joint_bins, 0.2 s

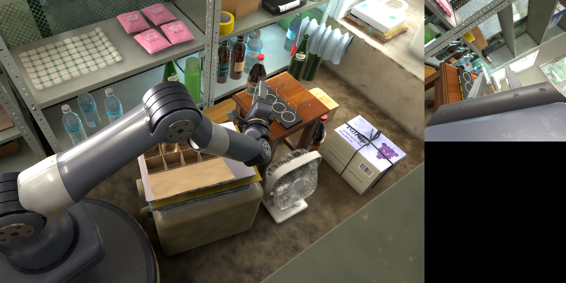R joints 17 72 61 115 71 -37, 765 -18 592, 74 66 7, 8 -20 98, 44. Torso joints 132. Base. Camera 149 -454 1298, 42 43 -80, 75 -65 5

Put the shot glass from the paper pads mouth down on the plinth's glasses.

120 129 127 145 112 195 90 128 128 128 128
